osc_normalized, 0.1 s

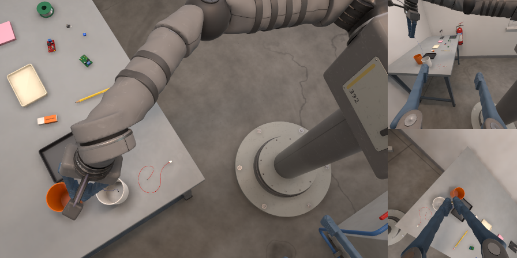R 770 -59 308, 49 11 -87, 80 -46 39, 4. L 358 207 280, 36 -88 -32, -92 -28 -27, 124. Camera 563 75 1000, -9 -25 -96, -93 35 0

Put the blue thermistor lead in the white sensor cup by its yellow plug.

[-0.002, -0.003, -0.103, -0.008, 0.019, 0.000, 1.00, 0.000, 0.000, 0.000, 0.000, 0.000, 0.000, -1.00]
